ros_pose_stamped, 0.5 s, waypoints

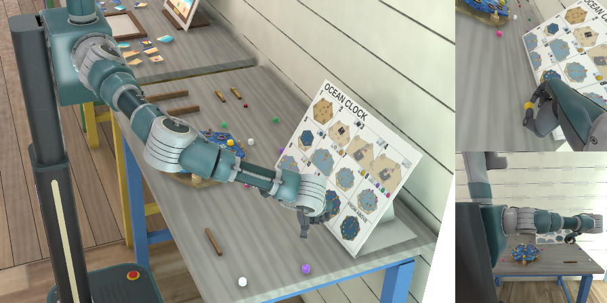R 455 -560 36, 1 -2 -100, 62 79 -1, 5, tips 18 32 106, 18 60 109, 6 44 67, -10 40 59, -21 40 54. Base. Camera -152 -1587 1049, 30 78 -55, 93 -36 0
pose: {position: {x: 0.4552, y: -0.5603, z: 0.0358}, orientation: {x: 0.325, y: 0.945, z: -0.008, w: 0.007}}
gripper: {position: 0.0046}
thumb: {thumb_x: 0.0182, thumb_y: 0.0322, thumb_z: 0.1064}
index: {index_x: 0.0180, index_y: 0.0596, index_z: 0.1087}
middle: {middle_x: 0.0063, middle_y: 0.0439, middle_z: 0.0666}
ring: {ring_x: -0.0097, ring_y: 0.0399, ring_z: 0.0593}
little: {little_x: -0.0211, little_y: 0.0396, little_z: 0.0537}
base: {forward: 0.0000, left: 0.0000, turn_left: 0.000}

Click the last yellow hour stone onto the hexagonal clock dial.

pose: {position: {x: 0.4187, y: -0.4549, z: 0.0535}, orientation: {x: 0.151, y: 0.988, z: -0.006, w: 0.005}}
gripper: {position: 0.0000}
thumb: {thumb_x: 0.0182, thumb_y: 0.0395, thumb_z: 0.1019}
index: {index_x: 0.0202, index_y: 0.0485, index_z: 0.1027}
middle: {middle_x: 0.0063, middle_y: 0.0450, middle_z: 0.0624}
ring: {ring_x: -0.0097, ring_y: 0.0413, ring_z: 0.0569}
little: {little_x: -0.0212, little_y: 0.0408, little_z: 0.0514}
base: {forward: 0.0001, left: -0.0001, turn_left: 0.000}
